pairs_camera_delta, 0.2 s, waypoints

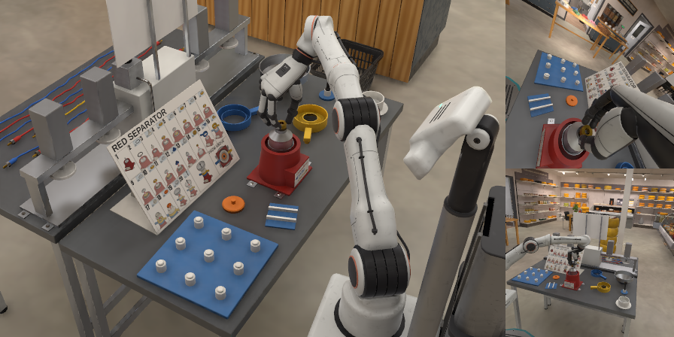R 87 -144 1877, 2 77 64, -89 31 -34, 23, tips 21 41 177, 33 83 178, 8 86 177, -14 61 79, -32 59 72. Base. Camera 2086, 0 -76 -65

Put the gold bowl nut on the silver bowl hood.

position x=+0 y=+3 z=+1 rotation rx=-0.3 ry=+0.5 rz=+0.6 grip=-15 thumb thumb_x=-1 thumb_y=+10 thumb_z=-3 index index_x=+0 index_y=-2 index_z=-1 middle middle_x=+1 middle_y=-3 middle_z=-1 ring ring_x=+0 ring_y=+0 ring_z=+1 little little_x=+0 little_y=+0 little_z=+0 | base forward=+0 left=+0 turn_left=+0.0
